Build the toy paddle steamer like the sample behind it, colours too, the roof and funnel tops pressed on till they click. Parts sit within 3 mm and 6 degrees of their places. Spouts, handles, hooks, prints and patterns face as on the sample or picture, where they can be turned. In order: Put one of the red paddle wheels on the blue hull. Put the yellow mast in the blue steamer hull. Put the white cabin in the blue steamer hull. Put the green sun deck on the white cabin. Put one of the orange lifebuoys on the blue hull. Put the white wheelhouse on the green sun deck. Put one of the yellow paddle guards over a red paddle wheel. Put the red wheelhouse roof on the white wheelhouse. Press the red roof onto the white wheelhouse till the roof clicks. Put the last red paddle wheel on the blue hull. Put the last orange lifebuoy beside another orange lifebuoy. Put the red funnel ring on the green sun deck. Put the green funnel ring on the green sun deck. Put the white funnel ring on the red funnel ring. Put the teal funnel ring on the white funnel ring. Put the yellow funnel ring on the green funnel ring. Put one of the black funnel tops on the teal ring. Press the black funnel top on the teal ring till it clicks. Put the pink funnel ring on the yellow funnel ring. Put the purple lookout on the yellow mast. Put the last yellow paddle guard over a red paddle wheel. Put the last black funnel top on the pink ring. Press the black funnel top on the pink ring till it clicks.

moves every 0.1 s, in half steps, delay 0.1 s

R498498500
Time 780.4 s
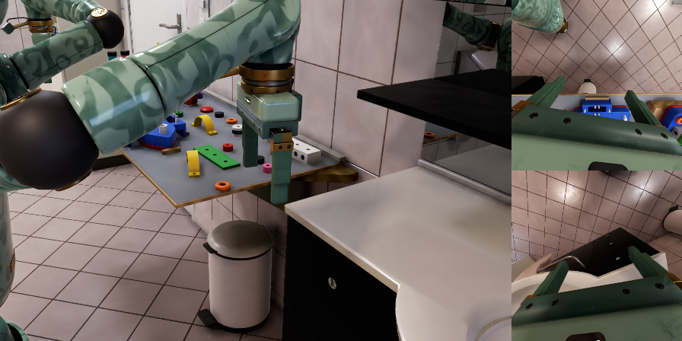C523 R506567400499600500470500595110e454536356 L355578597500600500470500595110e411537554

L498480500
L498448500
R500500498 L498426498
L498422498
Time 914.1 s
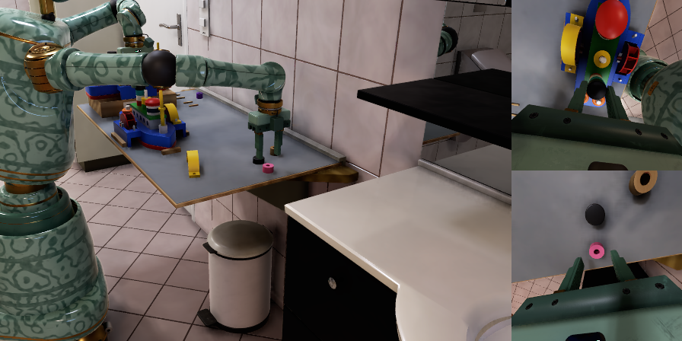C523 R514624564500600499584501554050e446558540 L408597648507599488416500446033e378542722

hold
L498502500500500500508
hold
L500500500
hold
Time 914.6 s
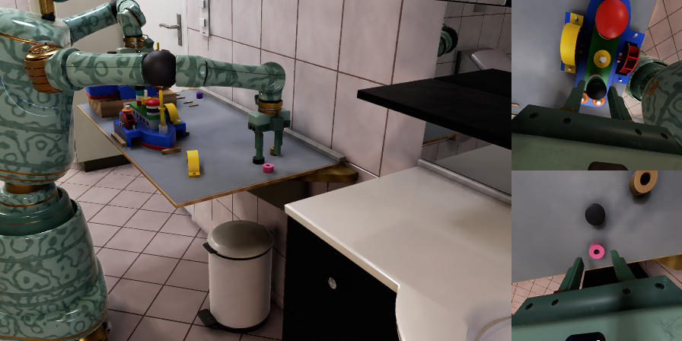C523 R514624564500600499584501554050e446558540 L408597648507599488416500446041e378542722

L498496498
L498486500507500505500
L498474500513500508500
L498476500516500510500
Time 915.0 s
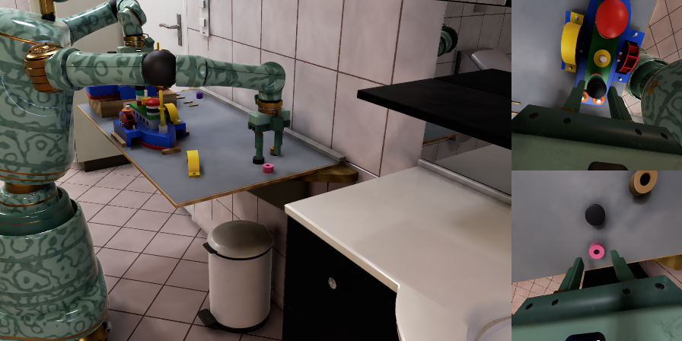C523 R514624564500600499584501554050e446558540 L408594648504600493416499446041e379539719

L498484500516500510500
hold
hold
L498498500
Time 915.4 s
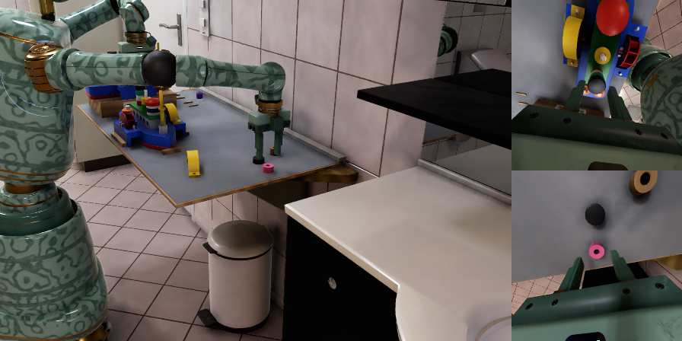C523 R514624564500600499584501554050e446558540 L408593648499600500416499446041e381535715

hold
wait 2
L498500500500500500466
hold
hold
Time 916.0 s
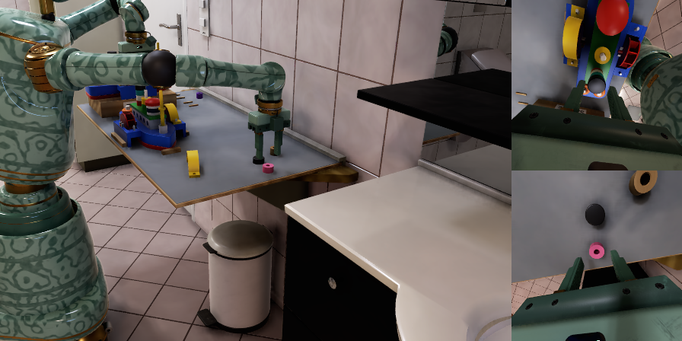C523 R514624564500600499584501554050e446558540 L408592648499600500416499446027e381535715

hold
R500508500 L500502500
R500524500 L500506498
R500536500 L500510498
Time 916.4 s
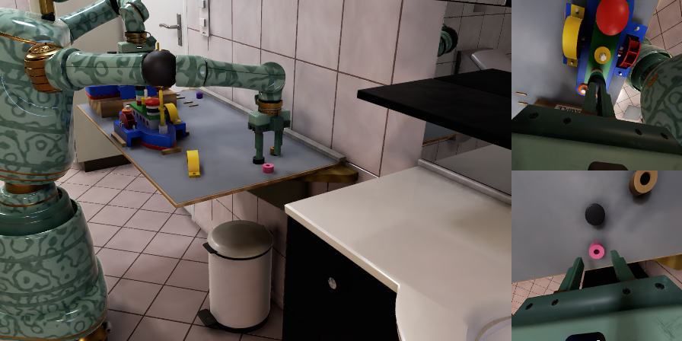C523 R514626564500600499584501554050e447560541 L408593648499600500416499446005e381536715

R500538500 L498508500
R500530500 L498506500
R498524500
R498516500
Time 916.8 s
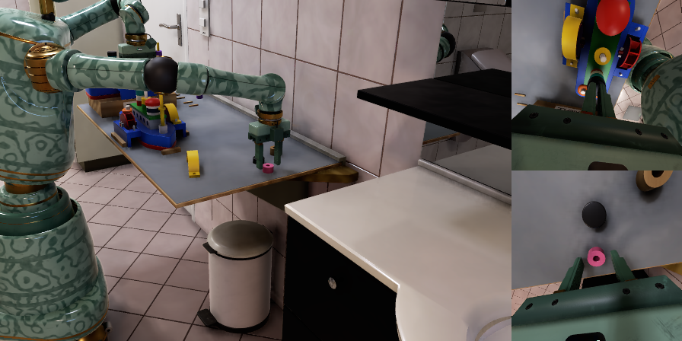C523 R514633564500600499584501554050e447563542 L408594648500600499416499446005e381536715

hold
hold
R500498500
hold
L498508500
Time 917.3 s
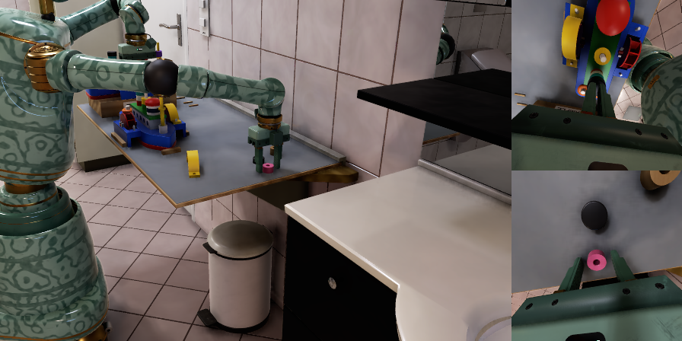C523 R514635564500600499584501554050e447564542 L408594648500600499416499446005e381536715

L498512500
L498518500
L498524500
L498526500
L498528500
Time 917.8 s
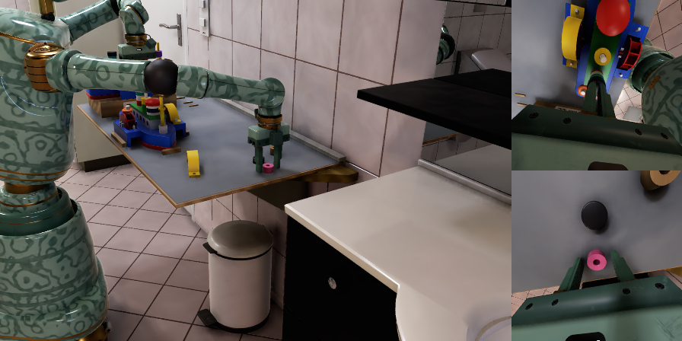C523 R514634564500600499584501554050e447564542 L408594648500600499416500446005e381536715

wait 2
L498524500
L498516500
L498510500
L498504500
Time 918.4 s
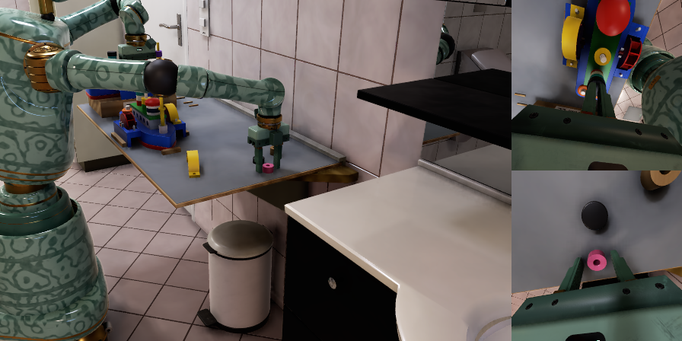C523 R514635564500600499584501554050e447564542 L408594648500600500416500446005e381536715

L498502500
hold
hold
R498500500500500500478
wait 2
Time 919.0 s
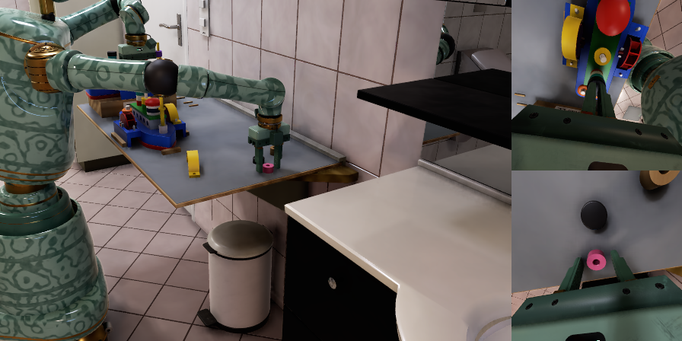C523 R514635564500600499584501554035e447564542 L408594648500600500416499446005e381536715

hold
R496488503 L501494506500498500500
R491472509 L508478515498496498500
R475458526 L521476535495492497500
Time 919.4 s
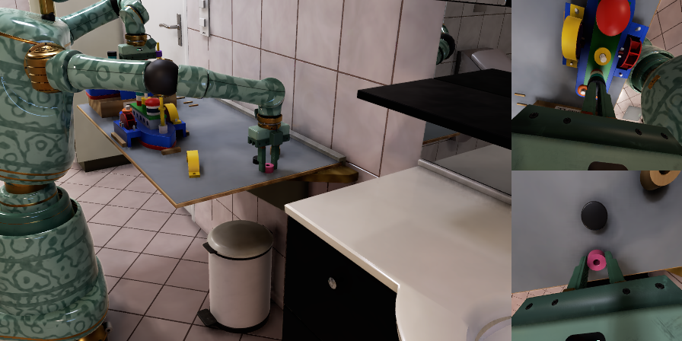C523 R513633564500600499584501554031e447562541 L408593648500600499416499446005e380535716

R454454549 L535492564493486495500
R436458564 L547510586491480493500
R428462573500500500500 L550520594489478492500
R424462574e490464487 L548524594491478491500
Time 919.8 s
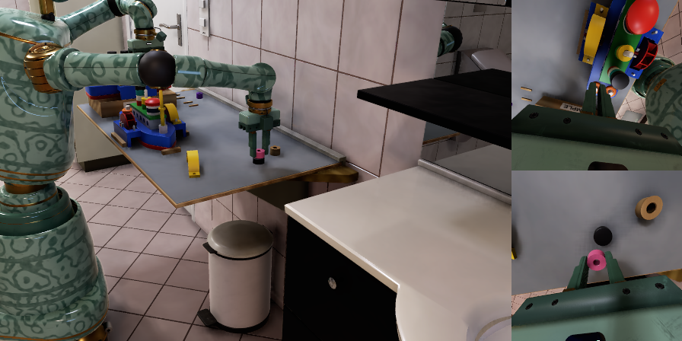C523 R503625575500600499584501554031e444555535 L417593663504600494423499436005e372540727

R423462572 L546524596490478489500
R421464570 L544524597492480489500
R419464568 L541526599492480489500
R419464566 L541524599492478489500
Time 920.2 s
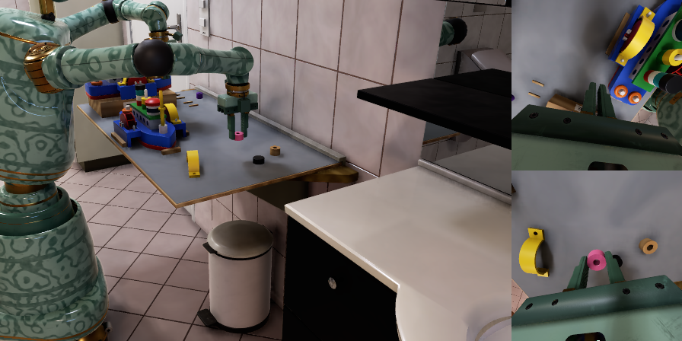C523 R488617590501600499584500554031e443549535 L426598683512599488433499426005e362547737

R417464567 L539524600492478489500
R417464567 L537524600492478489500
R416466563 L535524600494478487500
R416464561500502500500 L533524602494478487500
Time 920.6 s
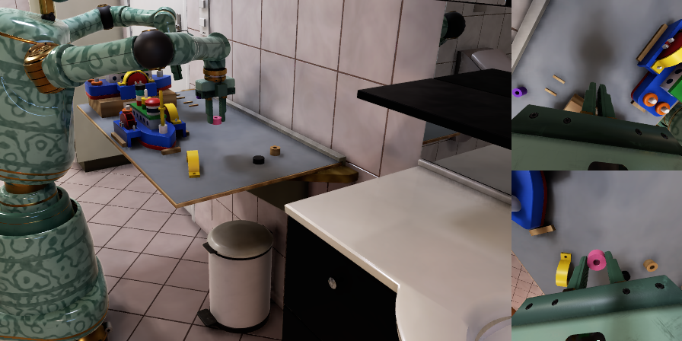C523 R470610604500600499584500554031e444545539 L434604705522596484446498416005e355554742

R414464561 L531524603494478487500
R412464559 L527526603494478487500
R411464557 L525528604496480486500
R409466556 L525532602496480486500
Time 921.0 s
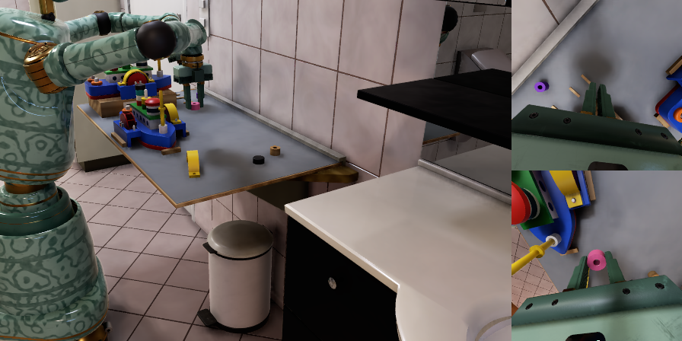C523 R453602616501600498585500553031e444540547 L440609727533593484460499408005e350560745

R409466554502500502500 L522536600496480488500
R408468552 L518538596496480488500
R406470552 L517538589498482488500
R408472548 L512534571499486490500
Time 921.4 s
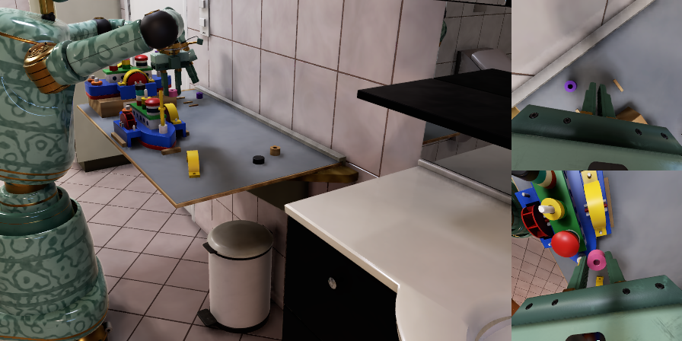C523 R434596628501600499585500553031e444536559 L445617748542590487473498404005e349566745

R415478542 L509524547499490492500
R430486534 L506512525
R449492524 L501504510502496498500
R469496512
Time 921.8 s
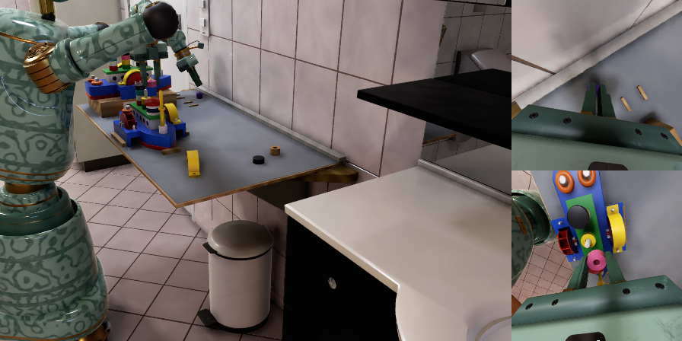C523 R417592637501600499585500553031e442533570 L446622757547588489480499402005e350569745

R486498504
hold
hold
R500498500
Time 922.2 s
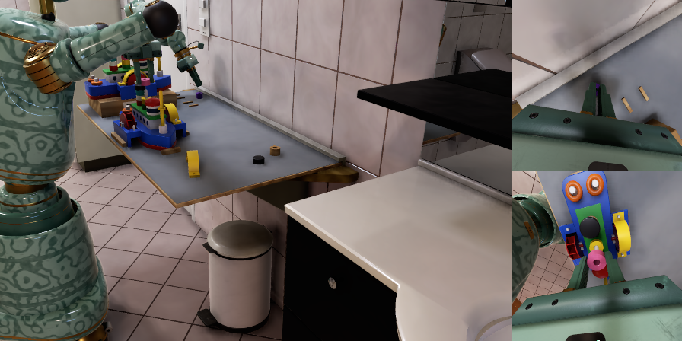C523 R415591637501600499585500553031e442533571 L446622757547588490480499402005e350569745

hold
L500498498
hold
hold
L500498498
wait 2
R498508500 L500498500500500500535
R498518500
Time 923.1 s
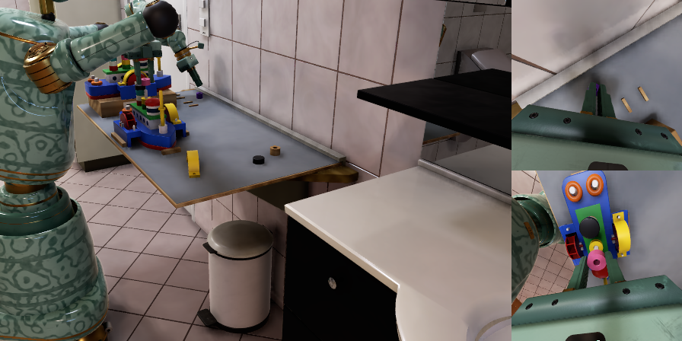C523 R415591637501600499585500553031e442533571 L446622757547588490480499402005e350568745

R498520500
R500518498
R498516498
R498516500
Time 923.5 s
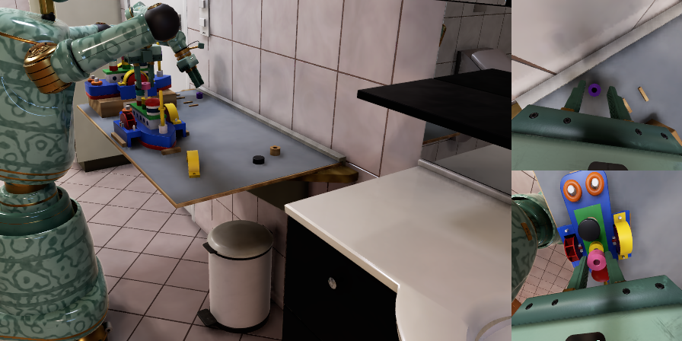C523 R415596637501600499585500553031e443536572 L446622757547588490480499402040e350568745

R500520500
R500526500
R500526500
R498522500
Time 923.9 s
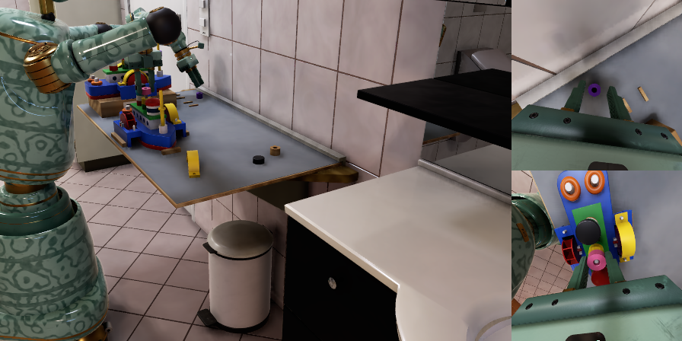C523 R415601637501600499585500553031e444539572 L446622757547588490480499402040e350568745

hold
hold
hold
hold
R500500498500500500517
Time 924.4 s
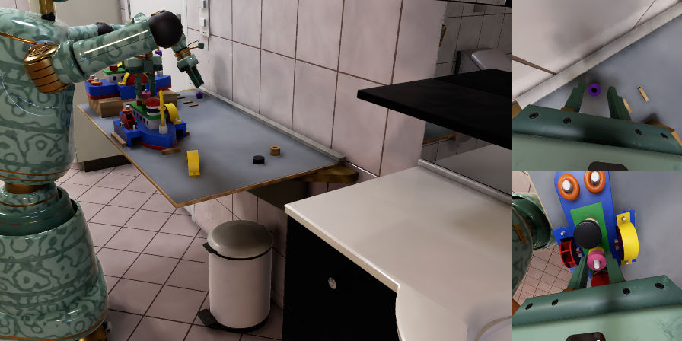C523 R415603637501600499585500553031e444539573 L446622757547588490480499402040e350568745

hold
hold
R498500500
R498496500 L498502498
R500478500 L498516500
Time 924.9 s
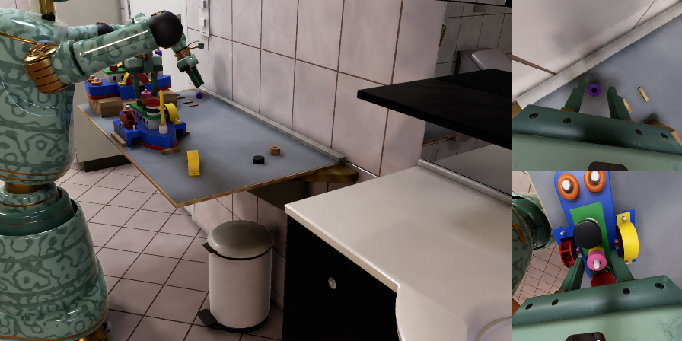C523 R415603637501600499585500553048e444539573 L446622757547588490480499402040e350569745

R503456493 L498530500500502500500
R516442471500504500500 L498538500
R533440447500508500500 L500538498
R548452424500512500500 L500530498
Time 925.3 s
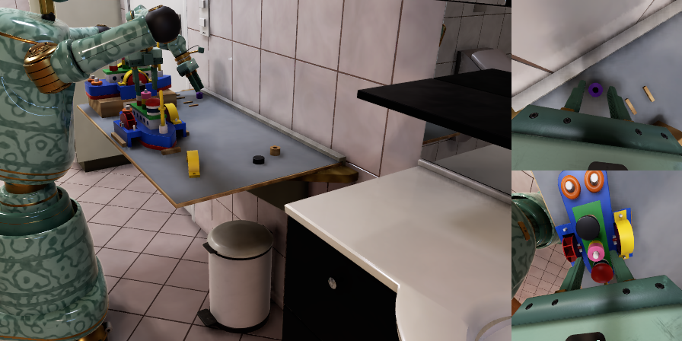C523 R417594634501600499586500551048e443534564 L446629757547588489479499402040e351572744

R556466413500514500500 L500522498
R558476409498514500500
R558480409498514500500
R558492409498514498500 L498498500
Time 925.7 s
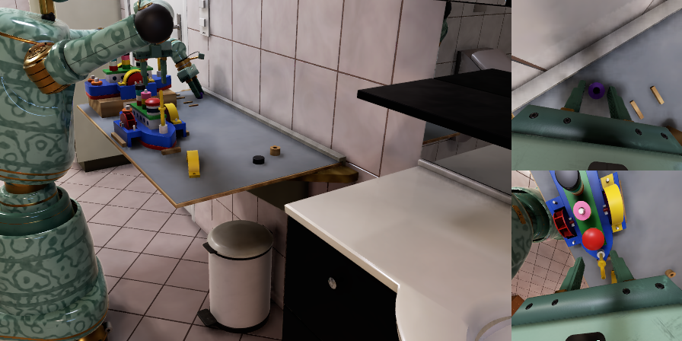C523 R429587616500600500590500543048e441533542 L446633757547588489479499402040e351574744

R557510407498514498500
R556532411498514500500
R553548418498514500500e475534423
R551558420498514498500
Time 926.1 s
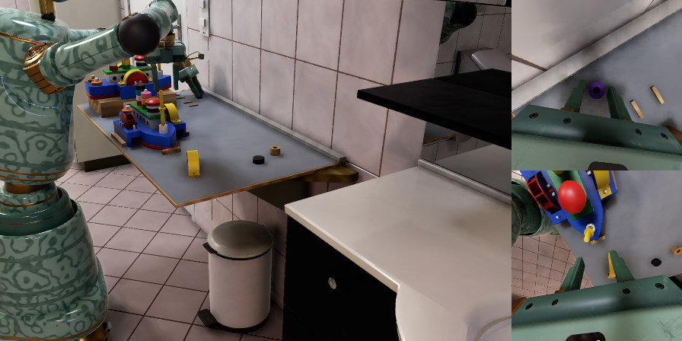C523 R441590597499600500594501533048e435540524 L446633757547588489479499402040e351574744

R551562422500512498500
R549564422500512500500
R550564424498512500500
R546558429498510498500
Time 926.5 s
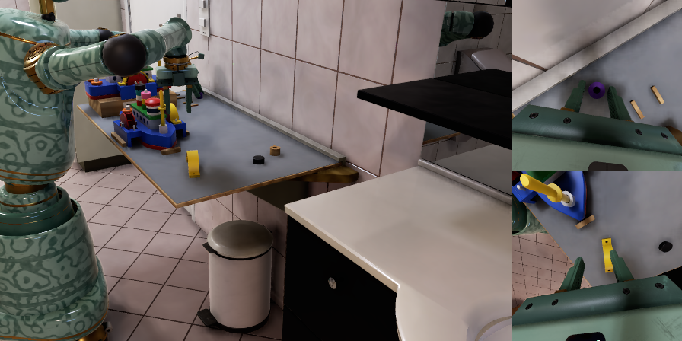C523 R451603581499600500597501525048e430549511 L446633757547588489479499402040e351574744

R539552436498510498500
R531538451500508498500
R520526469
R510512484
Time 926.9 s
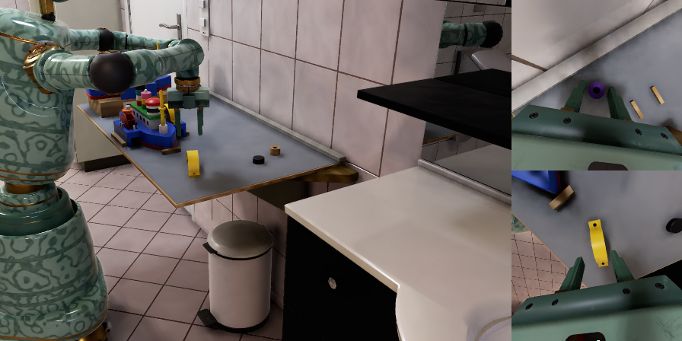C523 R459613569499600500598501519048e425554506 L446633757547588489479499402040e351574744

hold
hold
hold
R498500500500502500500 L500498500500500500483
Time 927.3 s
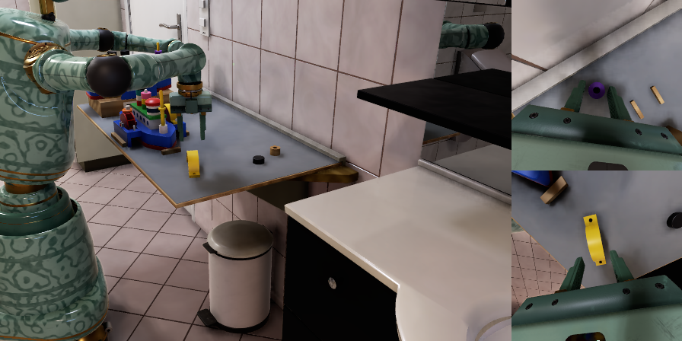C523 R460614568500600499598500519048e425555505 L446633757547588489479499402040e351574744

hold
hold
R500498500
L497488496
L499470490500502500500
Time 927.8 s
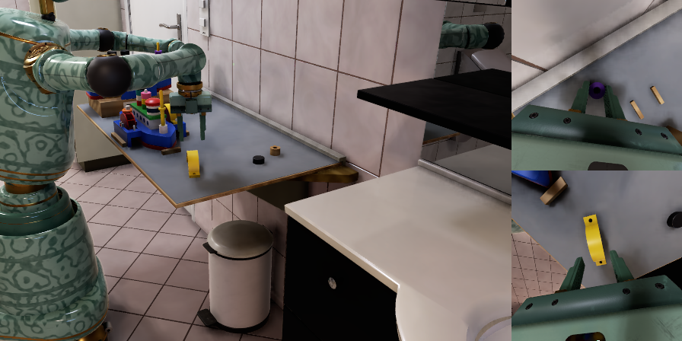C523 R460614568500600499598500518048e425555505 L446632757547588489479499402027e351573744

L497446476500504500500
L496426458500506500500
L494416442500508500500
L492416430500510500500
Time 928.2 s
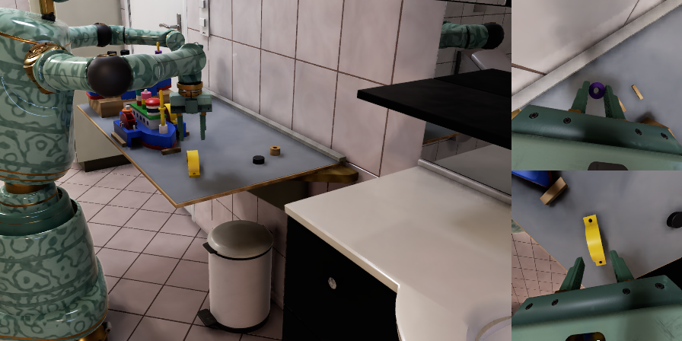C523 R460614568500600499598500518048e425555505 L446618749547588488476500403027e348567746

L493424420498512500500
L491434412498514500500
L491444406498516500500e502468498
L490454400500516500500
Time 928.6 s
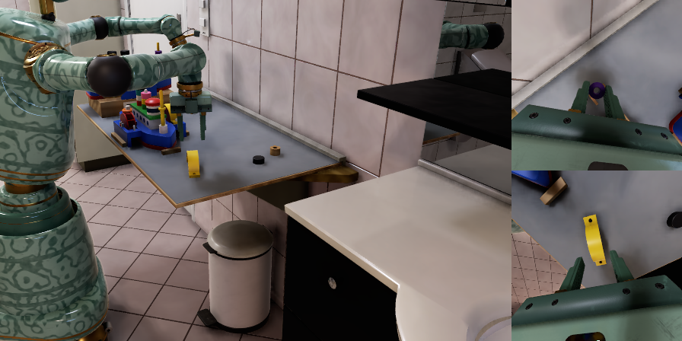C523 R460614568500600499598500518048e425555505 L444604731545588483467499406027e347560746

L489460395500516500500
L491464394498518502500
L491464396498518502500
L491464394500516500500
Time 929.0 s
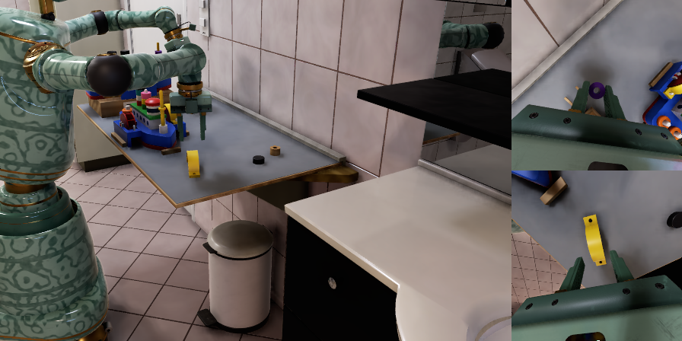C523 R460614568500600499598500518048e425554505 L442596710542588478455499410027e350556744

L489464395500516498500
L489464395498516500500
L489466395498516500500
L491464394500518500500
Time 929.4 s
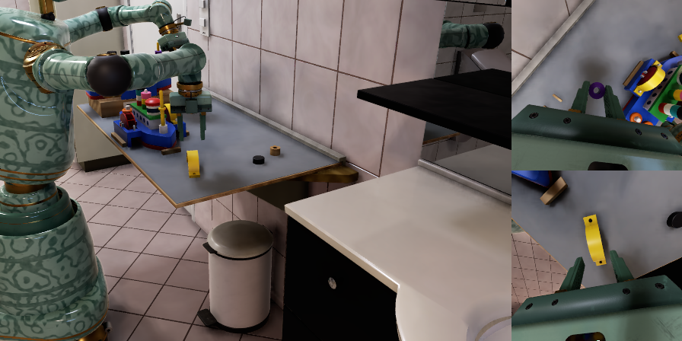C523 R460614568500600499598500518048e425554505 L440589687540588473446499416027e358552740

L489464396500518500500
L489464396500516500500
L489464396498516500500
L489464396498516500500
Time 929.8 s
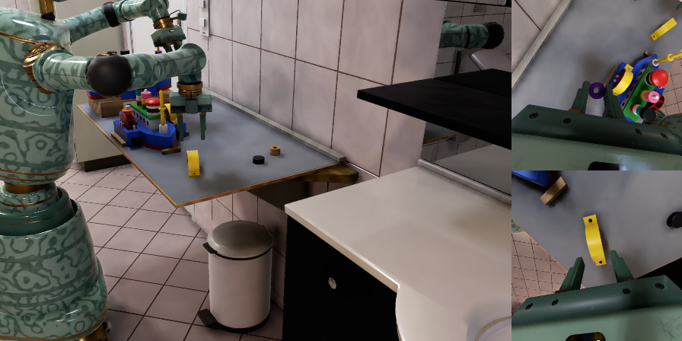C523 R460614568500600499598500518048e425554505 L438581665536588469436499423027e368547733

L489466396500516500500e547470451
L489472395500516500500e548466443
L491482392500516500500e548476441
L491492392498518498500
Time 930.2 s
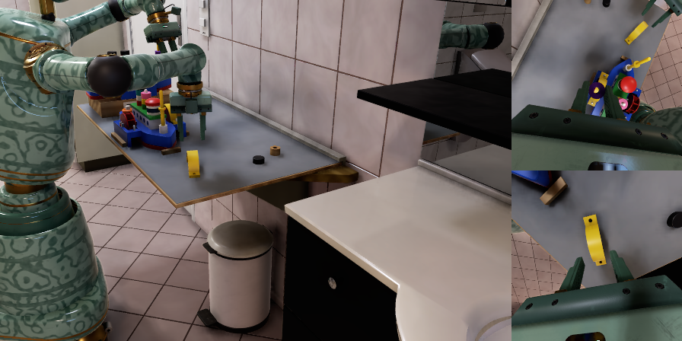C523 R460614568500600499598500518048e425555505 L436576643532588465427499431027e379541721

L489504393498518498500
L487516393498516500500
L489522398500516500500
L491524406500514500500
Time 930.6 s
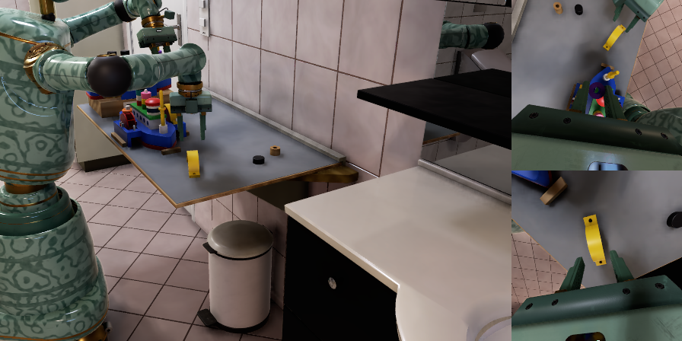C523 R460614568500600499598500518048e425555505 L434579620527588461419499441027e388541707

L491520424498512498500
L493514449498508498500
L496508472
L498502488500502500500
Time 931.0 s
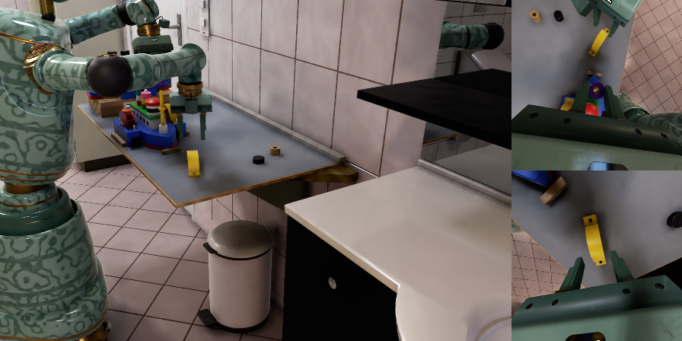C523 R460614568500600499598500518048e425555505 L433582608525588459416499446027e393542698

hold
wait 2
L498500500
R498502500
R498516500 L500508500
